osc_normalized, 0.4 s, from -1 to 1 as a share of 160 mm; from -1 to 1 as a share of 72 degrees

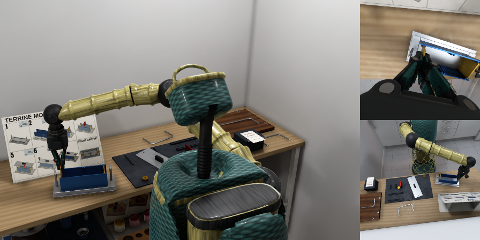R 712 338 134, 0 0 -100, -21 -98 0, 3. Base. Camera -885 509 1073, 82 -38 -43, -41 -91 1

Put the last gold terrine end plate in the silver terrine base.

[0.001, 0.000, -0.055, 0.000, 0.000, 0.000, 1.00, 0.000, 0.000, 0.000]
